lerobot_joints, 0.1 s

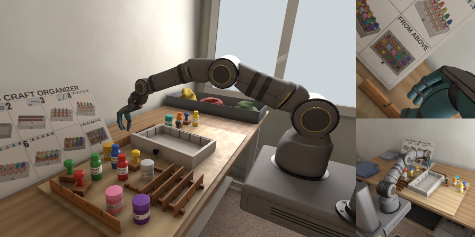R joints -8 62 -8 50 8 32 0, 709 56 91, -1 0 -100, 100 2 -1, 16, tips 13 25 105, 18 54 106, 4 53 105. Torso joints 506. Base. Camera 100 642 421, 48 -81 -32, -85 -52 4
{"j1.pos": -7.9, "j2.pos": 61.5, "j3.pos": -8.1, "j4.pos": 50.3, "j5.pos": 7.7, "j6.pos": 32.3, "j7.pos": 0.4, "grip.pos": 20, "thumb_x.pos": 12.8, "thumb_y.pos": 24.5, "thumb_z.pos": 104.8, "index_x.pos": 17.7, "index_y.pos": 53.8, "index_z.pos": 105.7, "middle_x.pos": 3.5, "middle_y.pos": 53.4, "middle_z.pos": 105.5, "t1.pos": 505.7, "forward.pos": 0.0, "left.pos": 0.0, "turn_left.pos": 0.0}

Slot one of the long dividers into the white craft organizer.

{"j1.pos": -8.8, "j2.pos": 63.2, "j3.pos": -9.1, "j4.pos": 49.0, "j5.pos": 7.4, "j6.pos": 31.5, "j7.pos": 2.2, "grip.pos": 20, "thumb_x.pos": 12.7, "thumb_y.pos": 24.5, "thumb_z.pos": 104.8, "index_x.pos": 17.7, "index_y.pos": 54.0, "index_z.pos": 105.8, "middle_x.pos": 3.5, "middle_y.pos": 54.2, "middle_z.pos": 105.5, "t1.pos": 505.8, "forward.pos": 0.0, "left.pos": 0.0, "turn_left.pos": 0.0}
